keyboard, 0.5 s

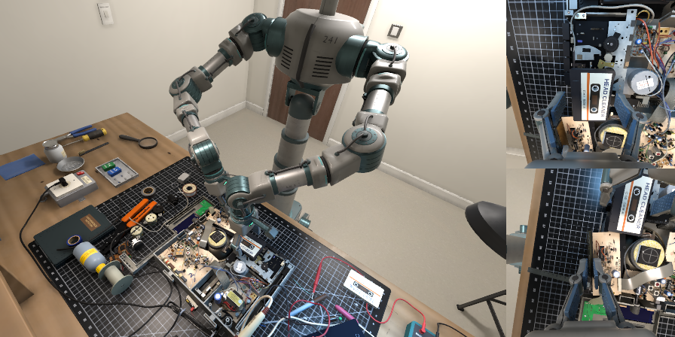R -14 648 535, 38 91 -19, -45 0 -89, 8. L 49 658 422, 18 98 0, -61 11 -79, 80. Base. Camera 710, 7 65 76, 99 -10 0

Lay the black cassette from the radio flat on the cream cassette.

R> x3 L> f2 x23
